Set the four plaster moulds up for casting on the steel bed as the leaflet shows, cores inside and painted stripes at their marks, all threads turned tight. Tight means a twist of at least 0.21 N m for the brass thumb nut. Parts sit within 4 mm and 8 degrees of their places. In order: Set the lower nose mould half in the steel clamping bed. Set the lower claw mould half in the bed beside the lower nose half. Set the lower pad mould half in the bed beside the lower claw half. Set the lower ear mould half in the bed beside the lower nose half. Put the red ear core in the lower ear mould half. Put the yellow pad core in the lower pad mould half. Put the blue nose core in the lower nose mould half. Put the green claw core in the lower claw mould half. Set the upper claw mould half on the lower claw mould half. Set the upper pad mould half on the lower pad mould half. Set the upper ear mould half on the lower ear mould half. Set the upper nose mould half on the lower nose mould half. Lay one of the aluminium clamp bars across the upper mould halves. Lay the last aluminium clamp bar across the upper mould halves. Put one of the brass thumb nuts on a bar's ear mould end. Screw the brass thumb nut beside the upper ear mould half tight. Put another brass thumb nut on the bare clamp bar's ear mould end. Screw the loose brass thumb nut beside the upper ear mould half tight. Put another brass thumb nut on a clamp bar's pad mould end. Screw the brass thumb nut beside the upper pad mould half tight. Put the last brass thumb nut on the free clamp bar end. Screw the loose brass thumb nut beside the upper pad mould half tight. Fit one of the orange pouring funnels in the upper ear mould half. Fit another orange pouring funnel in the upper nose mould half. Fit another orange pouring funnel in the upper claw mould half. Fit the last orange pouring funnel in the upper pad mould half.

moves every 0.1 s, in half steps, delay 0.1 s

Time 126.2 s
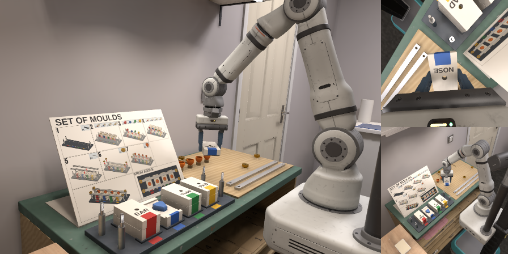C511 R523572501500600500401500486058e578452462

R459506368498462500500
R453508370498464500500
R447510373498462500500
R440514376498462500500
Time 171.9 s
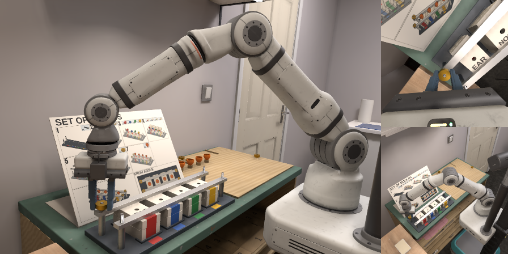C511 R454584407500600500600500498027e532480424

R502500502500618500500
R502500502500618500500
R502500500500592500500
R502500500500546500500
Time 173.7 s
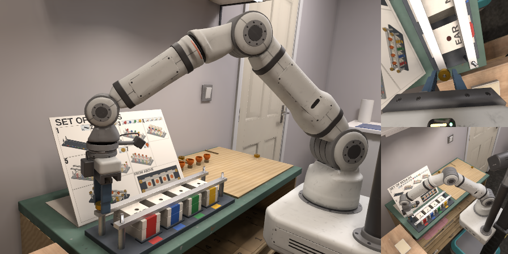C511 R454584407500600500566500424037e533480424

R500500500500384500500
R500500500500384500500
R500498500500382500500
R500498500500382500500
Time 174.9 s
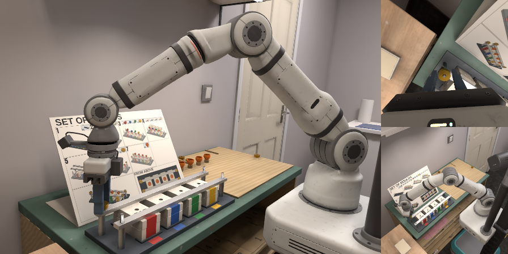C511 R454584407500600500490500600037e532480424

R500500500500384502500
R502500500500384500500
R502500500500382500500
R500500500500382500500
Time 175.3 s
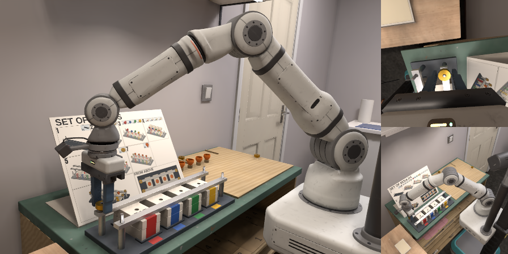C511 R454584407500600500419500559037e532480425

R500498500500384500500
R500500500500384500500
R500500500500382502500
R500500500500382502500
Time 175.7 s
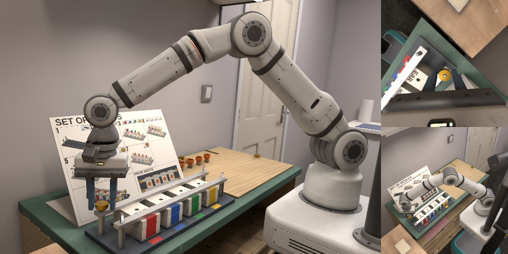C511 R454584407501600500402501478037e532480425

R500498500500384502500
R500500500500384500500
R500500500500408500500
R500500500500452500500
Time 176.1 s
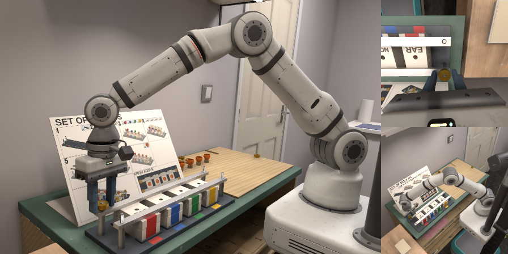C511 R454584407500600500452500412037e532480425

hold
hold
hold
R500500500500500500485
hold
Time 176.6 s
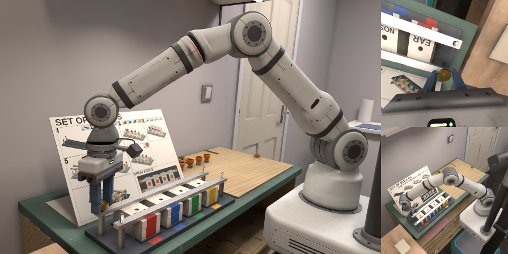C511 R454584407500600500471500404037e532480424

hold
hold
hold
hold
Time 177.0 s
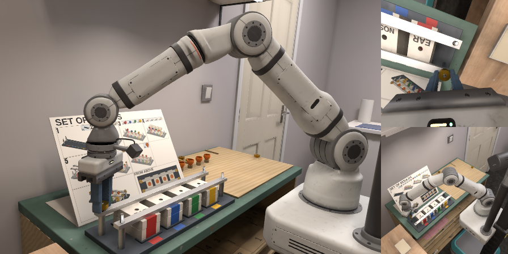C511 R454584407500600500471500404027e532480424

R502498500500526500494
R502498500500570500500
R502498500500604500500
R502498500500616500500
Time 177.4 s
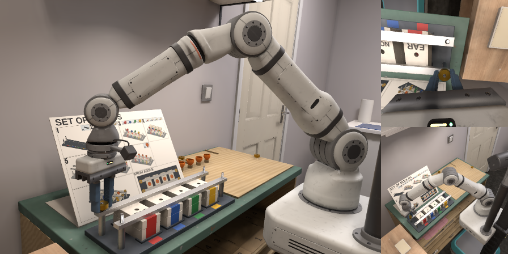C511 R454584407500600500442500418027e532480424

R500498500500618500500
R500498500500618500500
R500498500500616500500
R500498500500616500500
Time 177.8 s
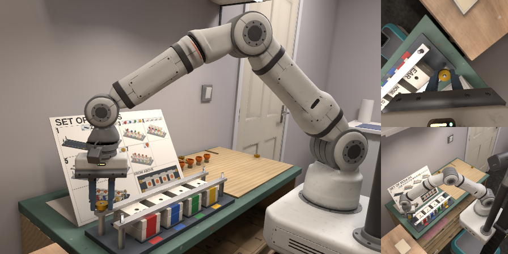C511 R454584407500600500401500489027e532480424

R500498500500618500500
R500498500500618498500
R500498500498616498500
R500498500498616500500
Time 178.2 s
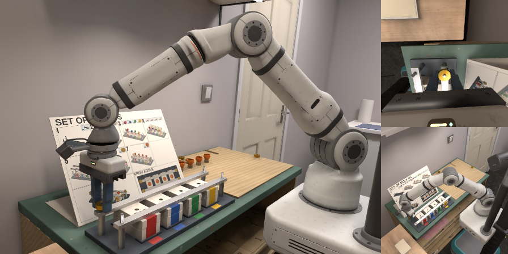C511 R454584407500600500426500567027e532480424

R500498500500618500500
R500498500500618500500
R500498500498618500500
R500498500498618500500
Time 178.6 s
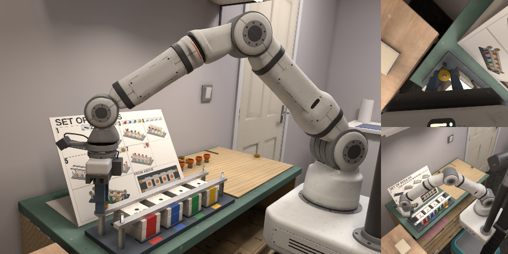C511 R454584407500600500501500600027e532480424

R500498500500616500500
R500498500498616500500
R500498500498618500500
R500498500498618500500
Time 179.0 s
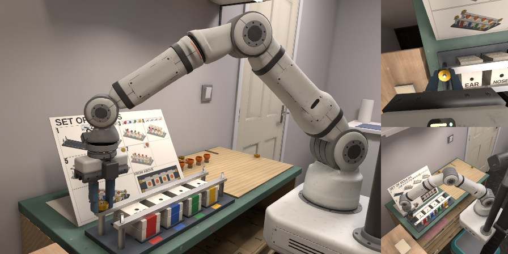C511 R454584407500600500575500566027e532480424

R500498500500618500500
R500498500500618500500
R500498500500616500500
R500498500500616500500
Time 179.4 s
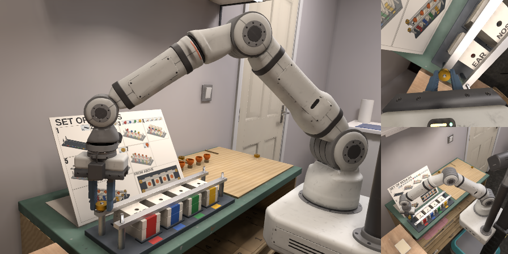C511 R454584407500600500599500486027e532480424

R500498500500618500500
R500498500500618500500
R502498500500592500500
R502498500500546500500
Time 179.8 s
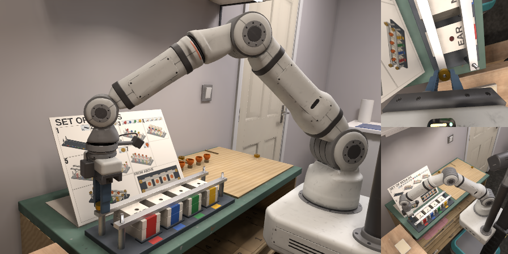C511 R454585407500600500557500418027e532480424

hold
hold
R502498500500500500510
hold
hold
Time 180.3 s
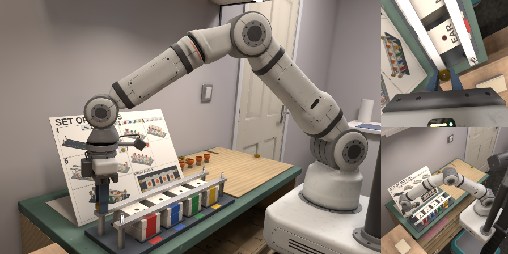C511 R454585407500600500547500412027e532480424

hold
R500500500500492500500
R500500500500454500500
R500500500500410500500
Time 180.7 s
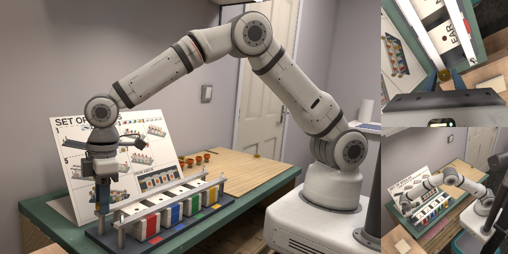C511 R454584407500600500549500413037e532480424

R500500500500388500500
R500500500500384500500
R500500500500384500500
R500500500500382500500
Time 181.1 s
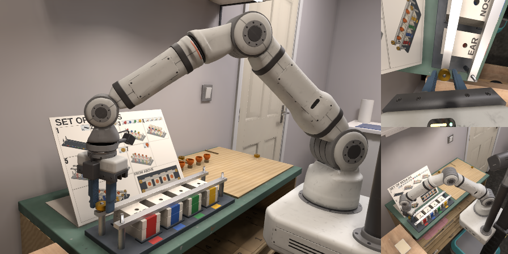C511 R454584407500600500594500467037e532480424

R500500500500382500500
R500500500500384500500
R500500500500384500500
R500498500500382500500
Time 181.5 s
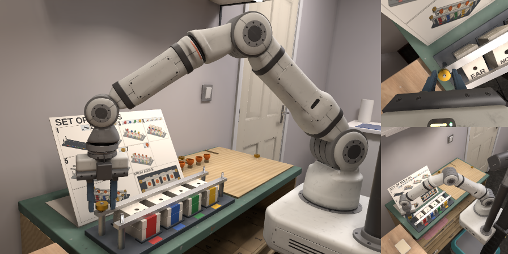C511 R454585407500600500587500549037e532480424

R500498500500382500500
R500498500500384500500
R500500500500384500500
R500500500500382500500
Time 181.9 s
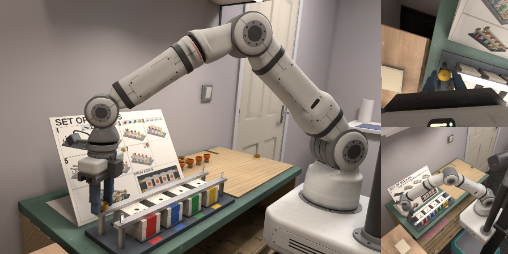C511 R454584407500600500521500598037e532480424

R500500500500382500500
R502500500500384500500
R502500500500384500500
R500500500500382500500
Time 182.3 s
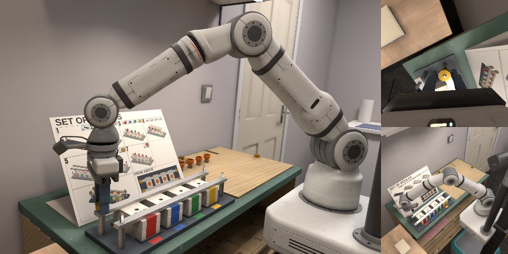C511 R454584407500600500441500581037e532480424

R500500500500382502500
R500500500500384502500
R500498500500384500500
R500498500500382500500
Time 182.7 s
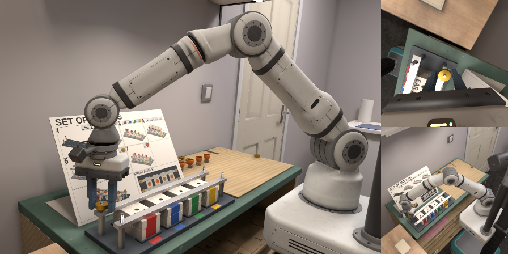C511 R454585407500600500400500510037e532480425

R500500500500382500500
R500500500500384502500
R500500500500384502500
R500500500500390502500
